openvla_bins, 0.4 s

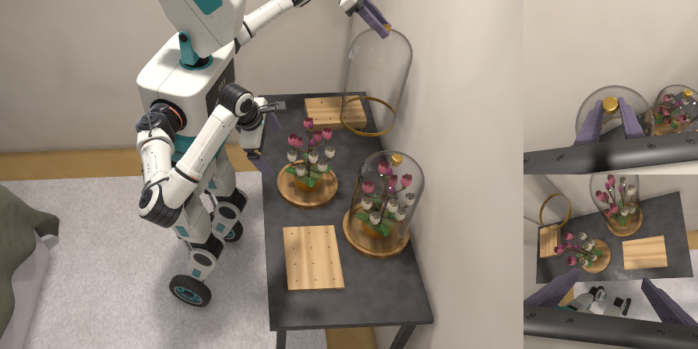R 31 -67 1243, 34 39 86, -15 92 -36, 128. L 372 -436 1374, 73 59 34, -30 73 -62, 31. Base. Camera 1336, -1 -66 -75

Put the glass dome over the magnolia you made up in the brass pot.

128 128 128 128 128 128 255 86 110 71 128 139 140 42 128 128 128
